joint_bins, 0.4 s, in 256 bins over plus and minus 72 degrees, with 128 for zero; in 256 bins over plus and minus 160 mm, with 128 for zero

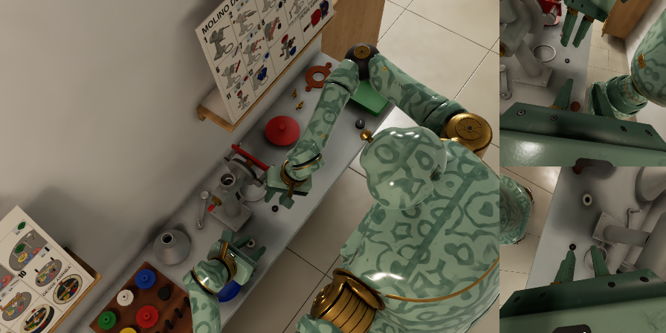R joints 100 17 -100 119 -139 83 -45, 416 35 900, 26 27 -93, 74 56 37, 30. L joints 34 72 -33 128 -86 69 -75, 370 182 934, -1 -79 -61, -100 2 0, 37. Torso joints 269. Base. Camera -13 539 2315, 34 -34 -88, -79 -62 -7

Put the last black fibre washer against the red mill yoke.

135 117 118 119 135 130 104 69 128 128 128 128 128 128 128 85 128 128 128 128
